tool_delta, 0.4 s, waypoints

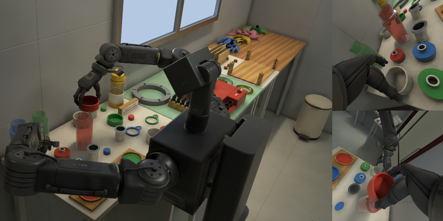R -208 684 1146, -1 100 1, -73 0 -69, 71, tips 12 -3 104, 20 80 105, 5 80 105, -8 35 47, -18 35 43. L -341 859 1004, 0 100 0, 6 0 -100, 81, tips 13 11 103, 20 -89 104, 5 -90 105, -8 -34 56, -18 -33 50. Base. Camera 1736, 7 51 86, 99 -13 0

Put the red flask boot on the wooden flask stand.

R624543597500501500486t501521501i499488501m500489500r500500500l500500500 L500500500t500500500i500500500m500500500r500500500l500500500
